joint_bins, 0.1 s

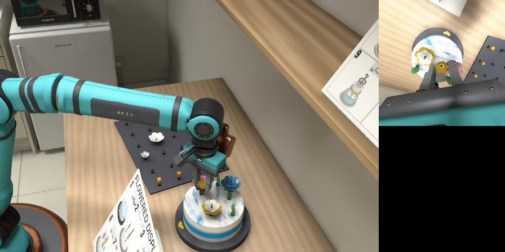R joints 14 14 81 0 85 -62, 778 -174 180, 0 0 -100, -74 67 1, 29. Camera 670 -948 982, 7 79 -61, 100 -8 1

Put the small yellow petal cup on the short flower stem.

130 130 127 128 127 126 63
